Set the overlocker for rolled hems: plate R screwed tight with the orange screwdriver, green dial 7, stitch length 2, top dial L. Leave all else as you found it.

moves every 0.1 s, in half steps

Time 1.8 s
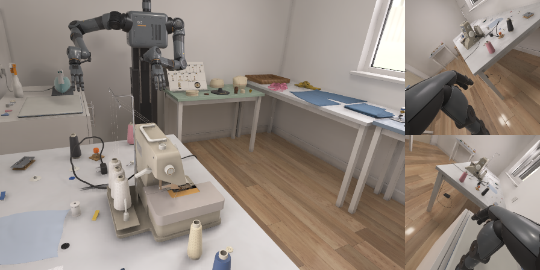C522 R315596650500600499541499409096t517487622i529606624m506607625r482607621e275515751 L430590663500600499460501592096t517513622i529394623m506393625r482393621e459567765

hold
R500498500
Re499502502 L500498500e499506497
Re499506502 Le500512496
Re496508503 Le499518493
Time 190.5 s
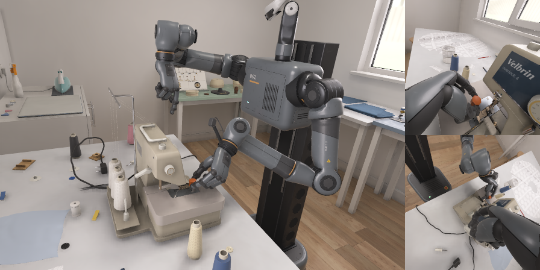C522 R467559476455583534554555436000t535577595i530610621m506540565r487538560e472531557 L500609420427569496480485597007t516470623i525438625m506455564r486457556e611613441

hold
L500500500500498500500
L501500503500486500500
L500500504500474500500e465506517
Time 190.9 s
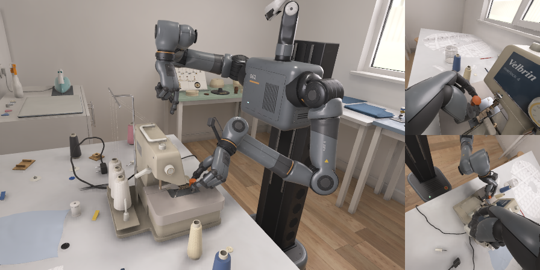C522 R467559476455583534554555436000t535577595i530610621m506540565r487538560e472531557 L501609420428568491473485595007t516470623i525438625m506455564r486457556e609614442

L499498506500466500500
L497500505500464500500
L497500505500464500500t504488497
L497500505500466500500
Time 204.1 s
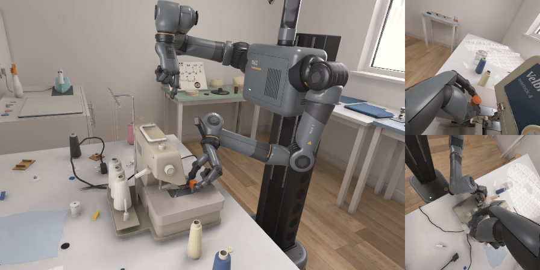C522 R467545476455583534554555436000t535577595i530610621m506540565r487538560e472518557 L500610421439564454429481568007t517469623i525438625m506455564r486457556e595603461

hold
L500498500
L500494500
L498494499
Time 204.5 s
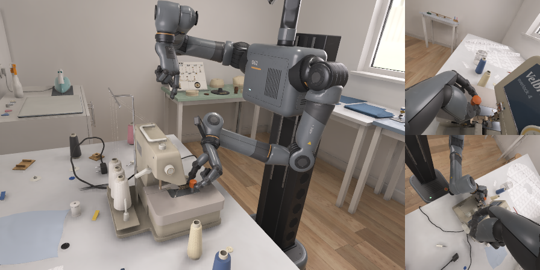C522 R466545476455583534554555436000t535577595i530610621m506540565r487538560e472518557 L500610421439565454429481568007t517469623i525438625m506455564r486457556e595603461

L498496499500498500500
L499498502500488500500
L498498504500478500500
L497498505500474500500e462494501
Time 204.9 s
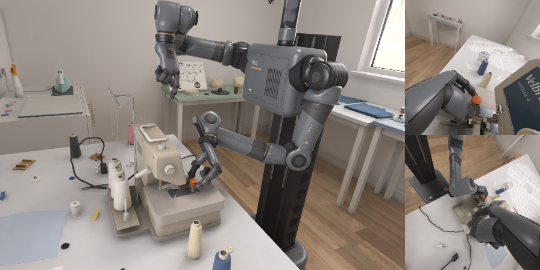C522 R467545476455583534554555436000t535577595i530610621m506540565r487538560e472518557 L500610421443565449423481561007t517469623i525438625m506455564r486457556e591602463

L496498505500472500500e458492486
L496498503500470500500e457490488
L496498503500474500500
L499502502500484500500
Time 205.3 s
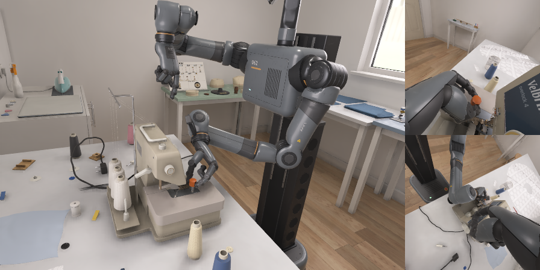C522 R466545476455583534554555436000t535577595i530610621m506540565r487538560e472518557 L500609422455565439413481545007t517469623i525438625m506455564r486457556e582600462

L500506500
L500506500
hold
hold
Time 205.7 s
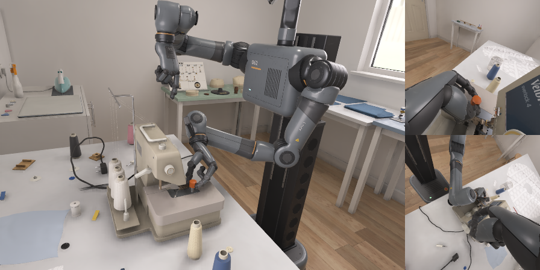C522 R467545476455583534554555436000t535577595i530610621m506540565r487538560e472518557 L500610422456565438411481542007t517469623i525438625m506455564r486457556e581600463

hold
hold
hold
hold
hold
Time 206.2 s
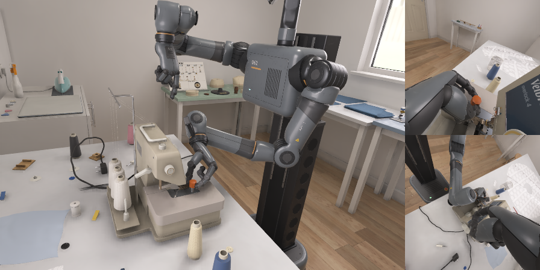C522 R466545476455583534554555436000t535577595i530610621m506540565r487538560e472518557 L500610422456565438411481542007t517469623i525438625m506455564r486457556e581600463

hold
L502498501
L501498503
hold
L501500503
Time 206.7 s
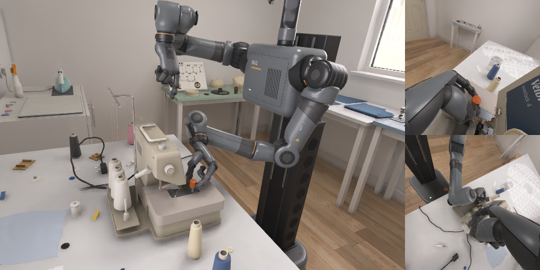C522 R466545476455583534554555436000t535577595i530610621m506540565r487538560e472518557 L500610422456565438411481542007t517469623i525438625m506455564r486457556e581600463

L501500503
L501500503
L501500503
L501500503
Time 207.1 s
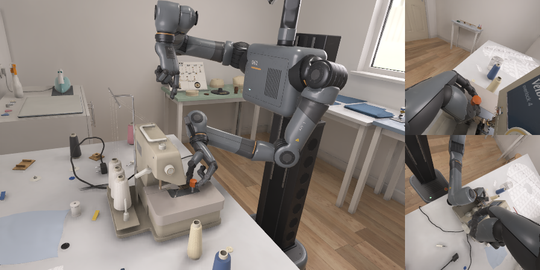C522 R466545476455583534554555436000t535577595i530610621m506540565r487538560e472518557 L500610423456565438412481542007t517469623i525438625m506455564r486457556e582600463

L500500500t502488496i499511496
L499500497
L500500496
hold
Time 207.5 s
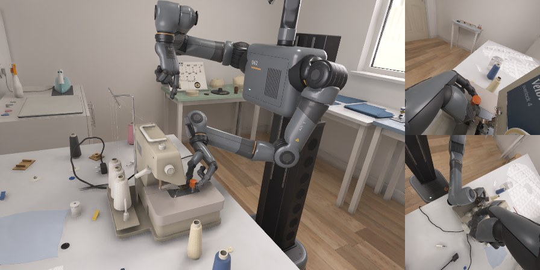C522 R466545476455583534554555436000t535577595i530610621m506540565r487538560e472518557 L500610422456565438411481542006t517469623i525438625m506455564r486457556e582600463

hold
L500500500
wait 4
L503498499
hold
L503500499
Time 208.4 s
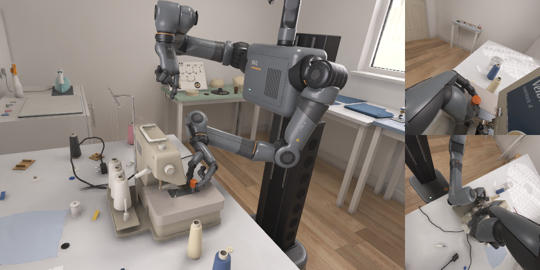C522 R466545476455583534554555436000t535577595i530610621m506540565r487538560e472518557 L500610422456565438411481542006t517469623i525438625m506455564r486457556e582600463

L500500500
L497500501
L495500502
L495500502
hold
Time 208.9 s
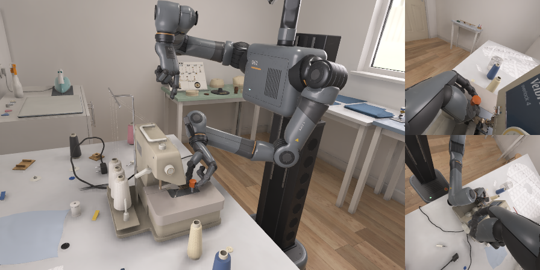C522 R466545476455583534554555436000t535577595i530610621m506540565r487538560e472518557 L499610422456565438411481542006t517469623i525438625m506455564r486457556e581600463

L503500499
hold
L503500499
hold
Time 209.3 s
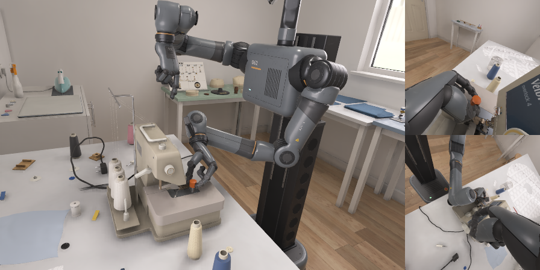C522 R467545476455583534554555436000t535577595i530610621m506540565r487538560e472518557 L500610422456565438411481542006t517469623i525438625m506455564r486457556e581600463

hold
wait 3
L500496500
L500492500
L500492500
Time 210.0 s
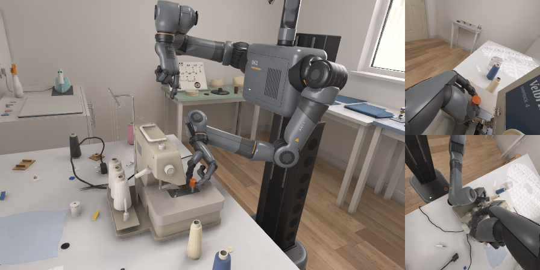C522 R466545476455583534554555436000t535577595i530610621m506540565r487538560e472518557 L500609422456565438411481542006t516469623i525438625m506455564r486457556e581600463

hold
L502498501
L501500503
L501504503
L500506500
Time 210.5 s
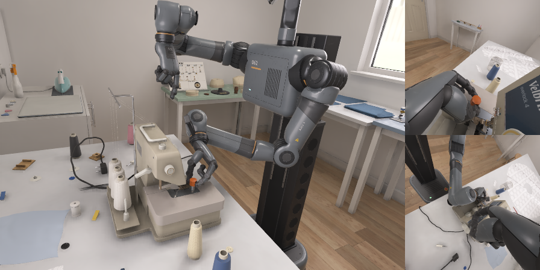C522 R466545476455583534554555436000t535577595i530610621m506540565r487538560e472518557 L500609422456565438411481542006t516469623i525438625m506455564r486457556e581600463

L500506500
L500504500
hold
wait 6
L501498498
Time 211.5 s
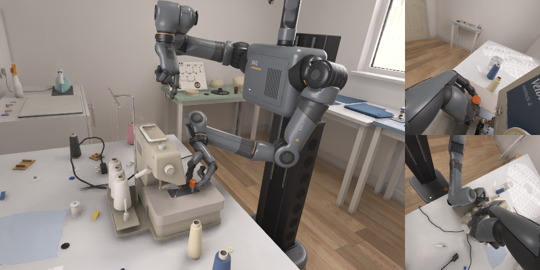C522 R466545476455583534554555436000t535577595i530610621m506540565r487538560e472518557 L500610422456565438411481542006t516469623i525438625m506455564r486457556e581600463

hold
L499500497
L499500497
hold
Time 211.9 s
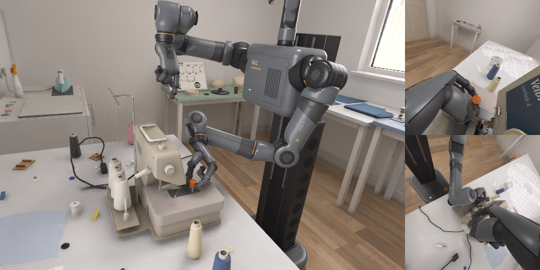C522 R466545476455583534554555436000t535577595i530610621m506540565r487538560e472518557 L500610422456565438411481542006t516469623i525438625m506455564r486457556e581600463

L501500498
L500500496
hold
L500498500
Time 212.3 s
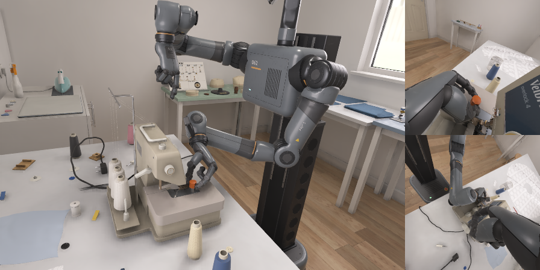C522 R466545476455583534554555436000t535577595i530610621m506540565r487538560e472518557 L500610421456565438411481542006t516469623i525438625m506455564r486457556e581600463

L500500504t504488496
hold
L501502503
L502500501
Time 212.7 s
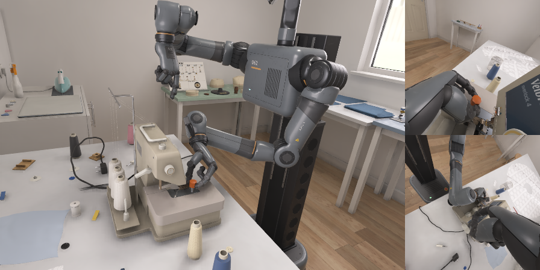C522 R466545476455583534554555436000t535577595i530610621m506540565r487538560e472518557 L500610422456565438411481542006t518469623i525438625m506455564r486457556e581600463

hold
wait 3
L502500501
hold
L503498499
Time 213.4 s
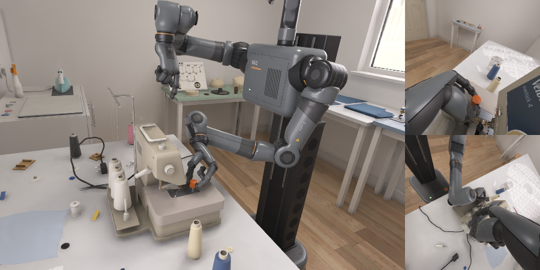C522 R466545476455583534554555436000t535577595i530610621m506540565r487538560e472518557 L500610422456565438411481542006t518469623i525438625m506455564r486457556e582600463

L503498499
L500500500
L497500501
L495500502
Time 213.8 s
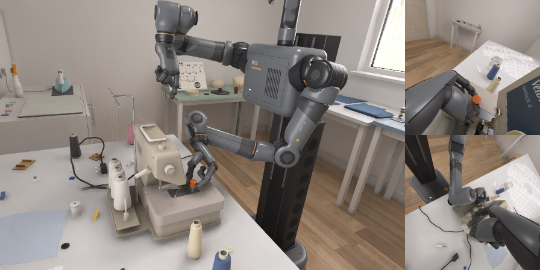C522 R466545476455583534554555436000t535577595i530610621m506540565r487538560e472518557 L500610422456565438411481542006t518469623i525438625m506455564r486457556e582600463

L495500502
hold
L502500501
L504500500t502488497i499512496
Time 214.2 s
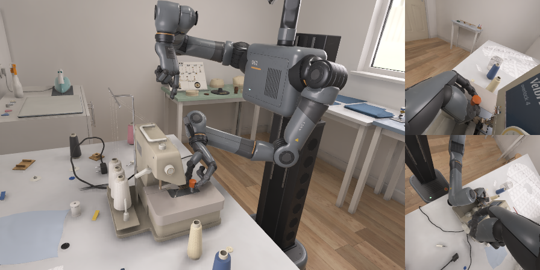C522 R466545476455583534554555436000t535577595i530610621m506540565r487538560e472518557 L500610422456565438411481542006t518469623i525438625m506455564r486457556e581600463

hold
hold
hold
hold
hold
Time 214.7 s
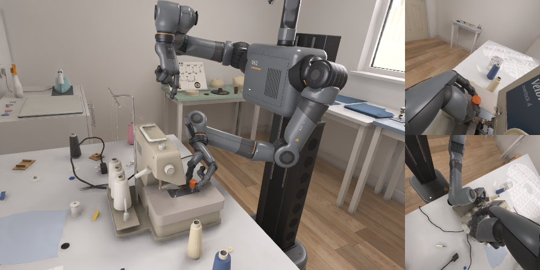C522 R466545476455583534554555436000t535577595i530610621m506540565r487538560e472518557 L500610422456565438411481542006t517469623i525438625m506455564r486457556e581600463

hold
L501496498
L500492500
L500492500
hold
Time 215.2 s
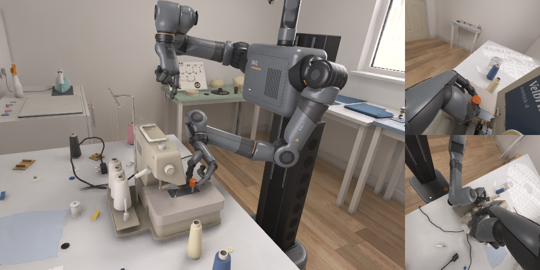C522 R466545476455583534554555436000t535577595i530610621m506540565r487538560e472518557 L500609422456565438411481542006t517469623i525438625m506455564r486457556e581600463

L502498501
L501500503
L501504503
L499506502
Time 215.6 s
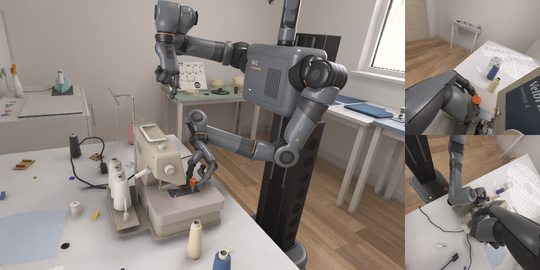C522 R466545476455583534554555436000t535577595i530610621m506540565r487538560e472518557 L500609422456565438411481542006t517469623i525438625m506455564r486457556e581600463

L500506500
L500504500
hold
hold
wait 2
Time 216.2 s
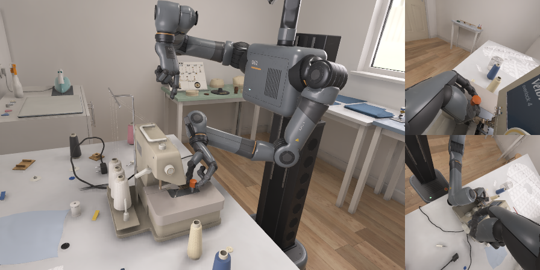C522 R466545476455583534554555436000t535577595i530610621m506540565r487538560e472518557 L500610422456565438411481542006t517469623i525438625m506455564r486457556e582600463

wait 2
L500498500
L502498501
L501498503
L501500503
L501500503
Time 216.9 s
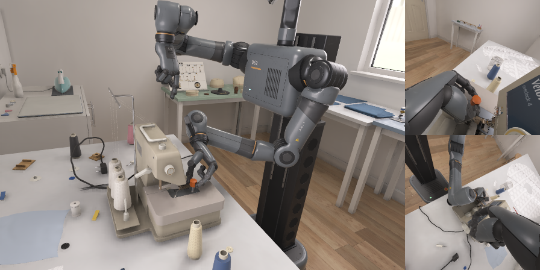C522 R466545476455583534554555436000t535577595i530610621m506540565r487538560e472518557 L500610423456565438411481542006t517469623i525438625m506455564r486457556e582600464

L501500503
L501500503
L501500503
hold
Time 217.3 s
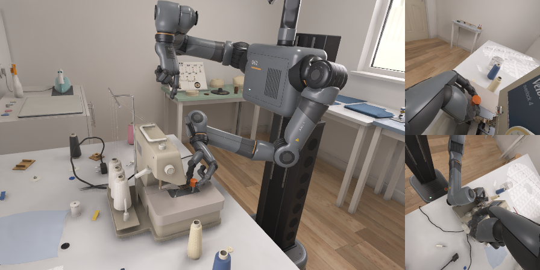C522 R466545476455583534554555436000t535577595i530610621m506540565r487538560e472518557 L500610423456565438412481542006t517469623i525438625m506455564r486457556e582600464

hold
L499500497
hold
hold
L501500498
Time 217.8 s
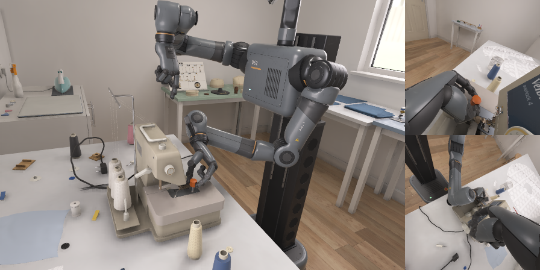C522 R466545476455583534554555436000t535577595i530610621m506540565r487538560e472518557 L500610423456565438411481542006t517469623i525438625m506455564r486457556e582600464

hold
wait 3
L500496500
L500492500
L500492500
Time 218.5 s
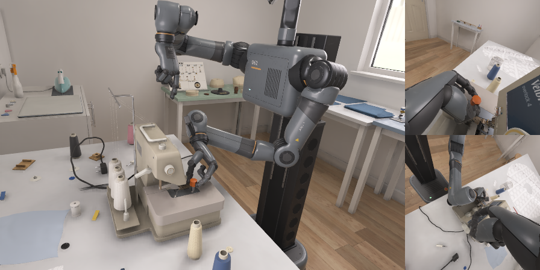C522 R466545476455583534554555436000t535577595i530610621m506540565r487538560e472518557 L500610423456565438411481542006t517469623i525438625m506455564r486457556e581600464

hold
L499498497
L498500495
L498504495
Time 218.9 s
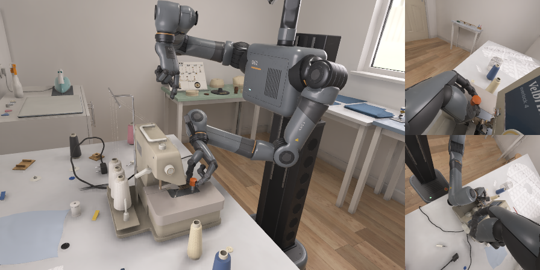C522 R466545476455583534554555436000t535577595i530610621m506540565r487538560e472518557 L500609422456565438411481542006t517469623i525438625m506455564r486457556e581600463

L499506497
L501506498
L502504501
L502502501
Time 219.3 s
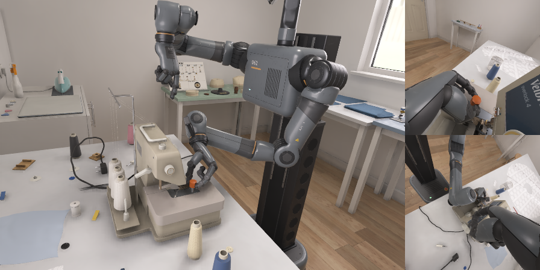C522 R466545476455583534554555436000t535577595i530610621m506540565r487538560e472518557 L500610422456565438411481542006t517469623i525438625m506455564r486457556e581600463

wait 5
L500498500
hold
L499498497
hold
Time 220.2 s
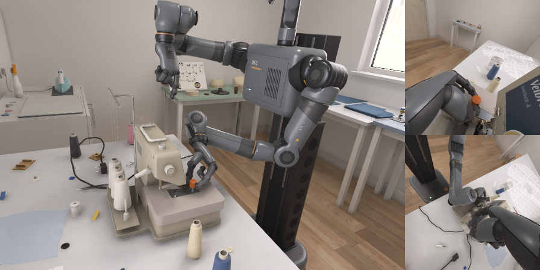C522 R466545476455583534554555436000t535577595i530610621m506540565r487538560e472518557 L500610421456565438411481542006t517469623i525438625m506455564r486457556e581600463

L499500497
L499500497e500500491
L500500496
hold
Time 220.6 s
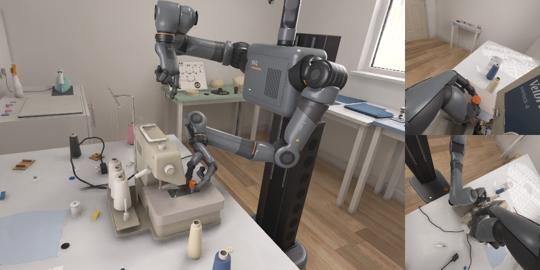C522 R466545476455583534554555436000t535577595i530610621m506540565r487538560e472518557 L500610421456565438411481542006t517469623i525438625m506455564r486457556e581600462

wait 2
L501500503
hold
L501502503
hold
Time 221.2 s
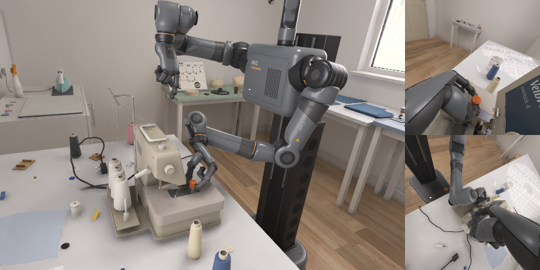C522 R466545476455583534554555436000t535577595i530610621m506540565r487538560e472518557 L500610421456565438411481542006t517469623i525438625m506455564r486457556e581600462

hold
hold
L500500500
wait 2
L502500501
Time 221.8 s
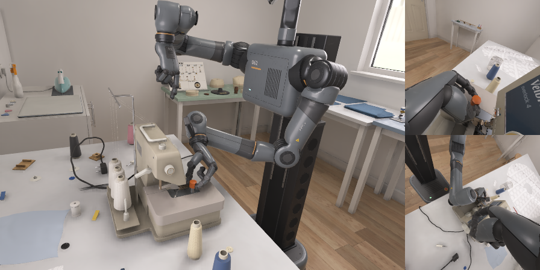C522 R467545476455583534554555436000t535577595i530610621m506540565r487538560e472518557 L500610421456565438411481542006t517469623i525438625m506455564r486457556e581600462

hold
L503498499
L503498499
L500500500
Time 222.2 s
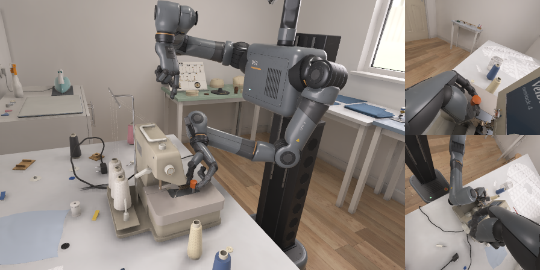C522 R466545476455583534554555436000t535577595i530610621m506540565r487538560e472518557 L500610421456565438411481542006t517469623i525438625m506455564r486457556e582600462

L497500501
L495498502
L495498502
L497500501
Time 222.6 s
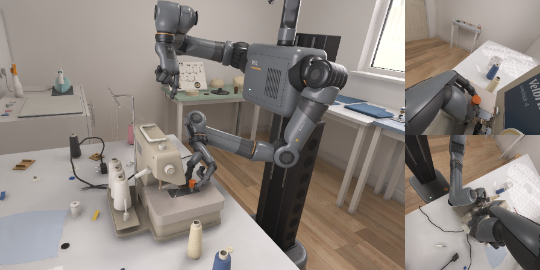C522 R466545476455583534554555436000t535577595i530610621m506540565r487538560e472518557 L499610421456565438411481542006t517469623i525438625m506455564r486457556e581600462

hold
L503502499
L504502500
hold
hold
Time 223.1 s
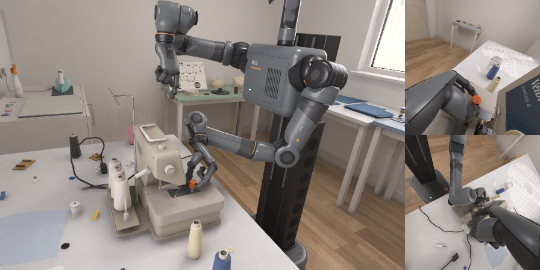C522 R467545476455583534554555436000t535577595i530610621m506540565r487538560e472518557 L500610421456565438412481542006t517469623i525438625m506455564r486457556e581600463

hold
hold
hold
L501494498
L503490499
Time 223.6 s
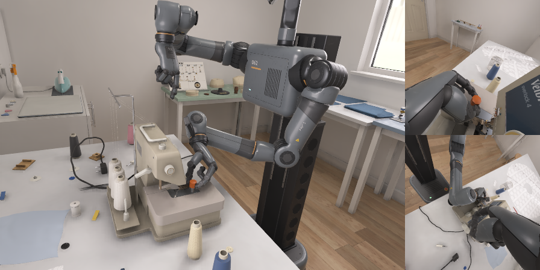C522 R466545476455583534554555436000t535577595i530610621m506540565r487538560e472518557 L500610421456565438411481542006t517469623i525438625m506455564r486457556e581600462

L514490498500502500500
L527494495500506500500
L534496494500508500500
L534496494500508500500e541508502
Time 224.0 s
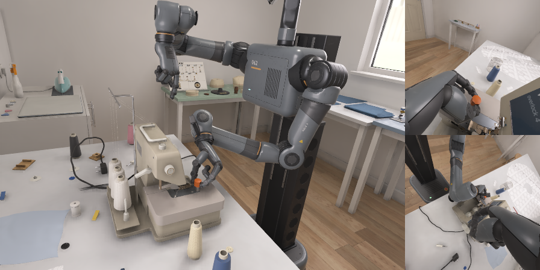C522 R466545476455583534554555436000t535577595i530610621m506540565r487538560e472518557 L504609421454565439413481546006t517469623i525438625m506455564r486457556e587601462

L521496497
hold
hold
hold
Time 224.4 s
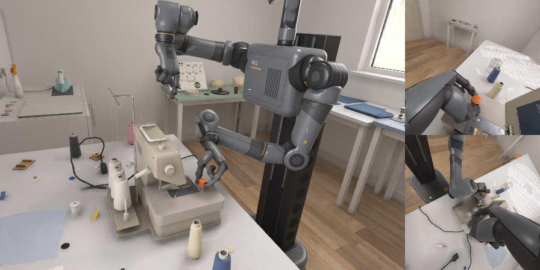C522 R466545476455583534554555436000t535577595i530610621m506540565r487538560e472518557 L507608420453565440414481547006t517469623i525438625m506455564r486457556e590602462

L501500498
hold
hold
hold
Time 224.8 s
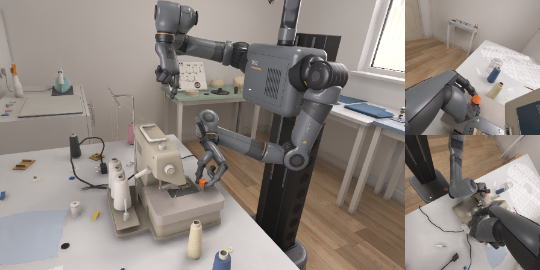C522 R467545476455583534554555436000t535577595i530610621m506540565r487538560e472518557 L507608420453565440414481547006t517469623i525438625m506455564r486457556e590602462

L490502502494514504500
L479504503489526508500
L474504503494530508500
L475504501498528504500
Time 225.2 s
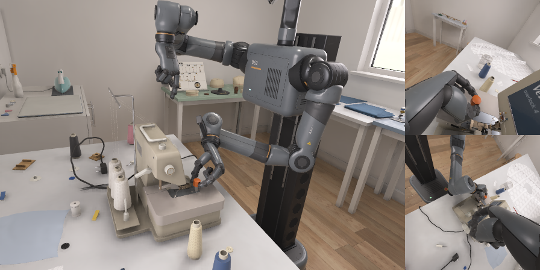C522 R467545476455583534554555436000t535577595i530610621m506540565r487538560e472518557 L503609421442560445423480560006t517469623i525438625m506455564r486457556e594602460

L484508501500518500500
L495512502
L500510500
hold
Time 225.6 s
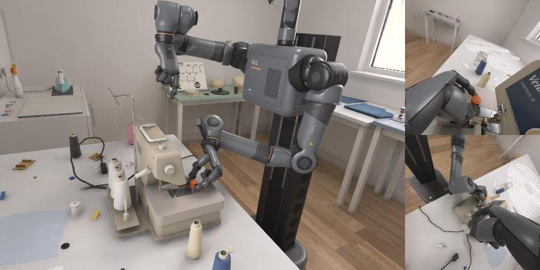C522 R466545476455583534554555436000t535577595i530610621m506540565r487538560e472518557 L501611421438560450428480566006t517469623i525438625m506455564r486457556e596603458

hold
hold
hold
L500496500
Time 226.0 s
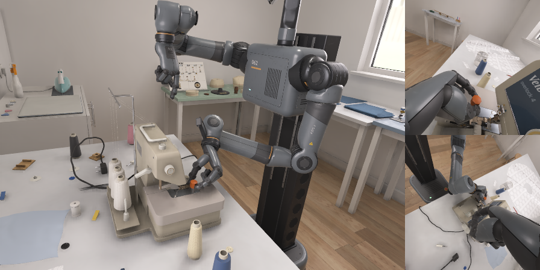C522 R466545476455583534554555436000t535577595i530610621m506540565r487538560e472518557 L501611421438560450428480566006t517469623i525438625m506455564r486457556e596603458

L500492500500498500500
L499492502500488500500
L498496504500476500500
L495498506500470500500e453494515
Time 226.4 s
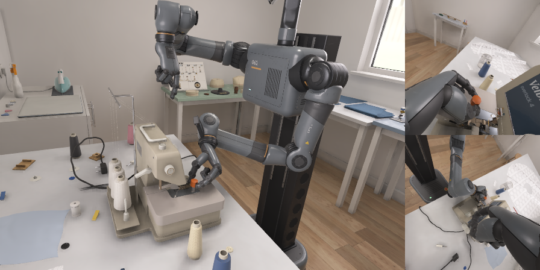C522 R467545476455583534554555436000t535577595i530610621m506540565r487538560e472518557 L501609421444560443421480557006t517469623i525438625m506455564r486457556e592602460

L494500508500470500500e452492503
L495500506500470500500e452490503
L498500504500472500500e457488524
L498502504500482500500
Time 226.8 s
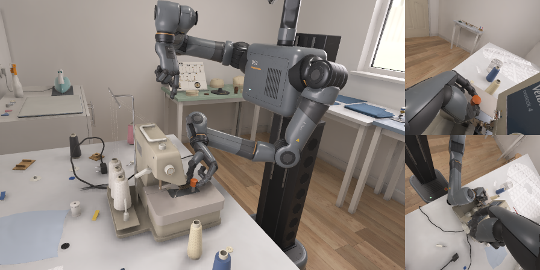C522 R466545476455583534554555436000t535577595i530610621m506540565r487538560e472518557 L500610422457560433410480539006t517469623i525438625m506455564r486457556e582600463

L501504503
L500504500
hold
L501502498500508500500e511504487
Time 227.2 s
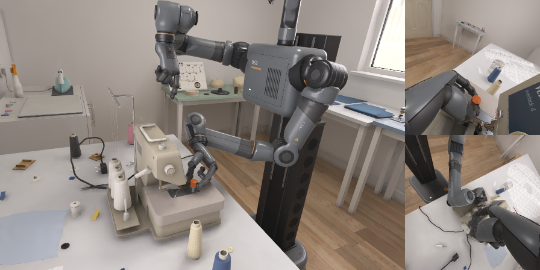C522 R467545476455583534554555436000t535577595i530610621m506540565r487538560e472517557 L500610422457560432410480539006t517469623i525438625m506455564r486457556e581600464

L502500496500512500500e519506480
L502500496500502500500
L500500500500492500500
L498500499500498500500
